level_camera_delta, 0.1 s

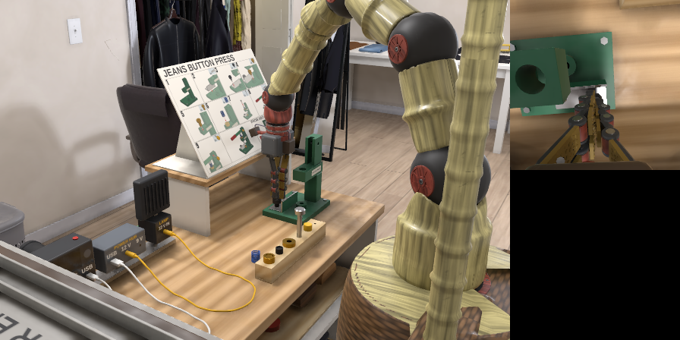R 60 603 1395, 0 100 0, -58 0 -81, 0. Base. Camera 668, 0 36 93, 100 0 0

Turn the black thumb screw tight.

R500499501500511500500
